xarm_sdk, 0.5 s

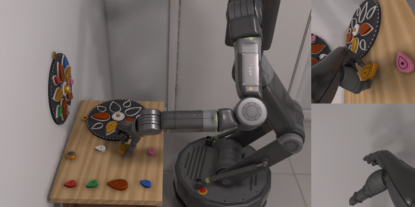R 548 -41 1312, 62 76 -19, 78 -61 11, 96, tips 15 -12 123, 21 106 124, 4 106 125, -13 107 122, -28 104 102. L 352 504 789, 33 23 -91, -57 82 0, 21, tips 15 -20 124, 16 -69 126, 7 -44 71, -10 -40 63, -21 -40 56. Base. Camera 0 1349 1685, 21 -76 -61, -96 -27 0
right.set_servo_cartesian([547.8, -40.7, 1312.2, 150.1, -77.0, 81.1])
right.set_gripper_position(850)
right.move_thumb(14.9, -12.0, 123.1)
right.move_index(21.1, 105.6, 124.2)
right.move_middle(3.9, 106.3, 125.3)
right.move_ring(-12.5, 106.7, 121.6)
right.move_little(-28.2, 104.4, 102.2)
left.set_servo_cartesian([352.0, 504.0, 789.1, -179.9, 23.8, -144.9])
left.set_gripper_position(188)
left.move_thumb(15.3, -20.4, 124.3)
left.move_index(15.6, -69.5, 125.6)
left.move_middle(6.6, -43.8, 70.7)
left.move_ring(-9.5, -40.0, 62.8)
left.move_little(-20.8, -39.7, 56.2)
base.move(0.0, 0.0, 0.0)

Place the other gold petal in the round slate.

right.set_servo_cartesian([547.3, -41.0, 1312.4, 150.1, -77.0, 81.0])
left.set_servo_cartesian([384.5, 443.2, 832.9, -180.4, 23.9, -121.6])
left.set_gripper_position(55)
left.move_thumb(16.2, -35.7, 121.5)
left.move_index(17.3, -54.3, 122.4)
left.move_middle(6.6, -43.9, 64.7)
left.move_ring(-9.5, -41.0, 57.3)
left.move_little(-21.1, -40.9, 52.3)
base.move(0.0, -0.2, 0.0)
